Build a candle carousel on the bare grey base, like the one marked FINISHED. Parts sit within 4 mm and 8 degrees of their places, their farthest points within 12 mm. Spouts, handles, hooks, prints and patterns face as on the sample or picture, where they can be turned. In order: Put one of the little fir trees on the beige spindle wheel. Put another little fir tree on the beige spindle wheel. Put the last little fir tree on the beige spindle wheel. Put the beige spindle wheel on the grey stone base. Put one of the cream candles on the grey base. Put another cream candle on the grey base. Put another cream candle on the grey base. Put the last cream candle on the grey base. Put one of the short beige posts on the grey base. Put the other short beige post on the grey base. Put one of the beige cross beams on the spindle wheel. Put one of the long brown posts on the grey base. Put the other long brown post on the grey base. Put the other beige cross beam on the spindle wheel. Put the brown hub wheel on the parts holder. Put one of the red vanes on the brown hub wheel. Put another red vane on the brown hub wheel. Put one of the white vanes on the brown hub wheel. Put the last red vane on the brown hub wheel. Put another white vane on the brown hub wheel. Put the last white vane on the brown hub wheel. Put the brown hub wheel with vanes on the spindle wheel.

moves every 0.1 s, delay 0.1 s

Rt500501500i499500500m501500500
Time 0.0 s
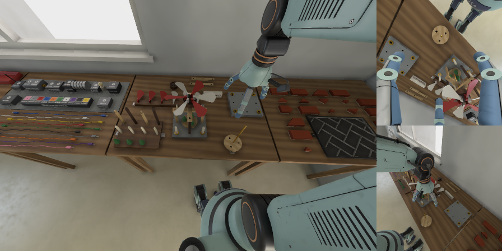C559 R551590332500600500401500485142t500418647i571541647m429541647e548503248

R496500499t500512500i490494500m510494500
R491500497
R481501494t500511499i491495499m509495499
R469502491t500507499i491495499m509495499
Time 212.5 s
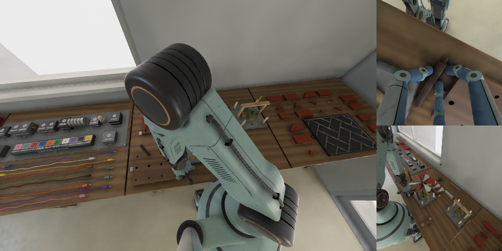C559 R492685285511599500401511494031t500476646i520512646m479512647e492535287

R500500512
R499499511
R499499509
R499500505
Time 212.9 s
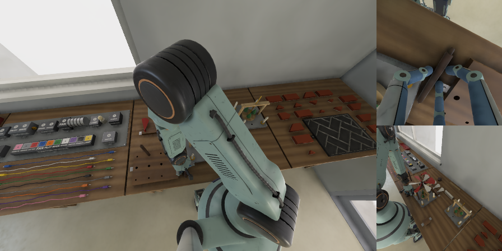C559 R492685290511599500401511494031t500476646i520512646m480512647e494535289

hold
hold
hold
R500500497t500504500i496498500m504498500
R500500495
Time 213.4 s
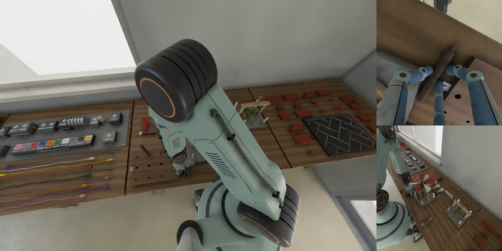C559 R492685290511599500401511494031t500476646i520512646m480512647e494535289

R500501496t500504500i496498500m504498500
Rt500504500i496498500m504497500
Rt500499500i496498500m504497500
R500501500t500499500i496497500m504497500
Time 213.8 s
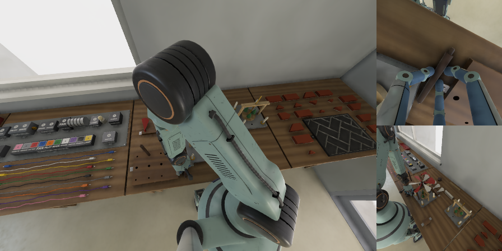C559 R492685289511599500401511494022t500481647i516509647m484510647e494535289

R500502500i501500500m505497500
Rm505497500
Ri502501500m505497500
Rm505497500
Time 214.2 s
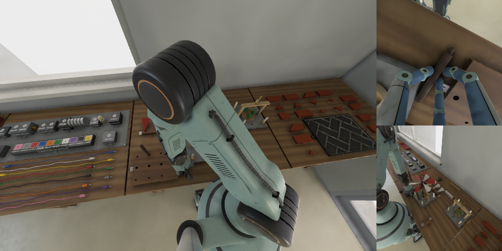C559 R492685289511599501401511494019t500478647i515509647m488507647e493535289

Rm505497500
Rm505496499
Rm505496499
R501501500t500505498i496498498m504497497
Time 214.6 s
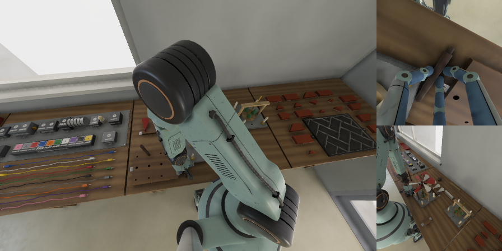C559 R492685289511599501401511494018t500478647i516509647m492506647e493535289

R501500500t500508497i493496497m506495496
hold
R500499500m504494497
Rm504495497
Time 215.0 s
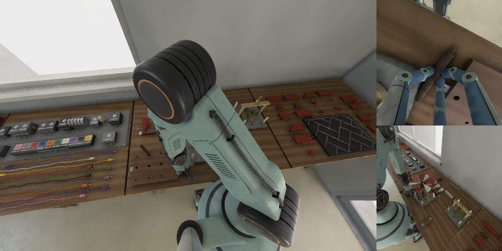C559 R492685289511599500401511494011t500479647i510507644m495506646e494535289

R500499500
R500498499
R500496499
R499493500
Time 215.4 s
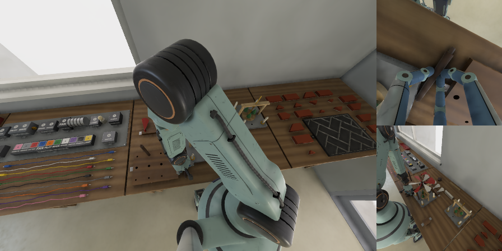C559 R492684289511599500401511494010t500480647i510506644m496506645e494534288

R498490500
R498488499t500504499i498499499m504496498
R497486499i497499499
R496484499t500500502i500500502m500501502
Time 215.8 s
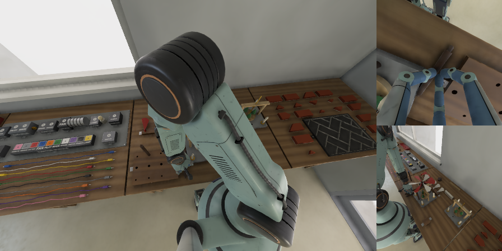C559 R491679289511599501401511494003t500486644i510505644m497501644e497529285

R496483499t500501502
R496483499t500502502i499500502
R496484499t500504501i497499501m500500501
R497490499t500505500i496498500
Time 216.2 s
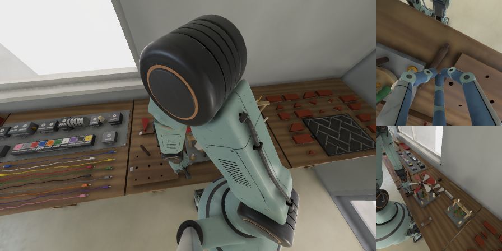C559 R489672289511599501401511494004t500487647i511506647m496502646e502523281

Rt500506499i495497499
Rt500506499i494497499
Rt500506499
R501501500t500502499i497498498m503498498
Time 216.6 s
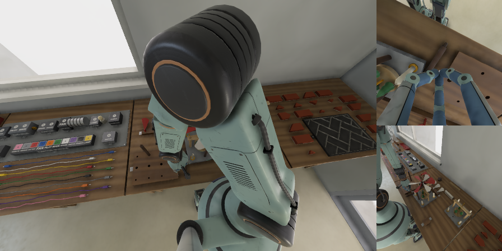C559 R489670288511599501401511494000t500491647i508504648m495503648e503523280

R503506501500501501500t500497499i501501498m499500499
R505510500501502503500t500490499i508505499m491505499
R505509500501502504500t500486499i513508499m485509499
R504506499501502504500t500488500i512507500m486508500
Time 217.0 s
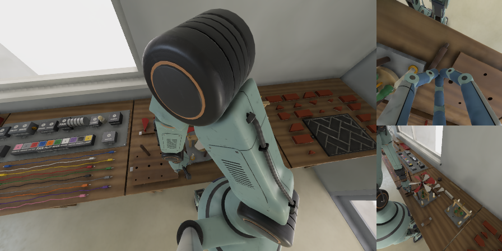C559 R490673288508600501400508496009t500486647i511506646m491505647e502524282

R504505499501501503500
R503504498500501502500t500497500
R502502499500501502500m498501500
R501502500
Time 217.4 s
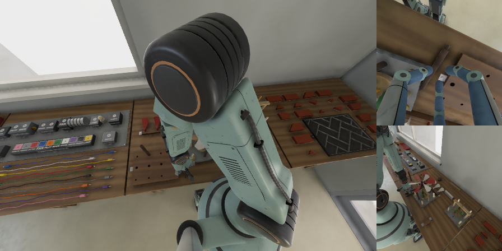C559 R492675288505600501400505498032t500476647i521512646m480512647e501525284

R501502500501501502500
R501502500
R501502500
R501502500500500501500
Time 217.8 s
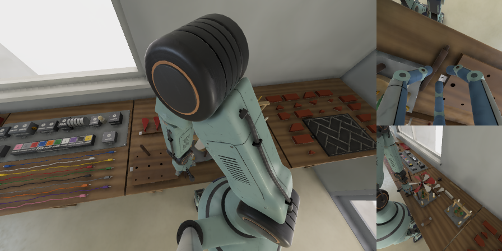C559 R492676288503600502400503499033t500476646i521512647m479512647e501526284

R502502500
R502503500501501501500
R501504499501501502500
R500506499
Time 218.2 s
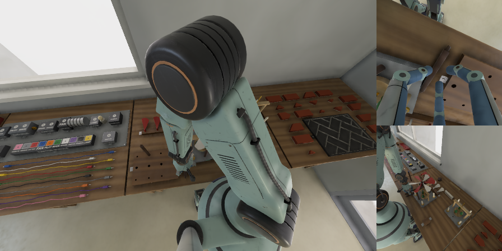C559 R493677288502600502400502500033t500476646i521512647m479512647e501527286

R500509500
R500511501
R500513500
R499513500
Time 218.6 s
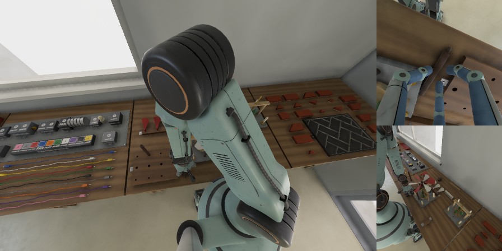C559 R493680288501600502400501500033t500476646i521512647m479512647e498530288

R499508500
hold
hold
R501501500t500505500i496498500m504498500
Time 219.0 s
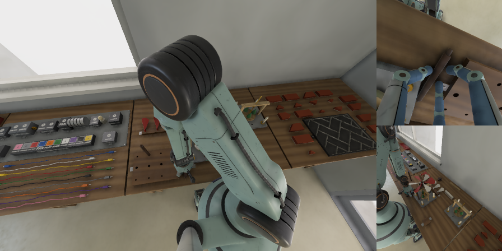C559 R493684288501600502400501500033t500476646i521512647m479512647e496533290

R501503500
Rt500505500i496498500m504498500
R500501500t500505500i496497500m505497500
Rt500500501i496497500
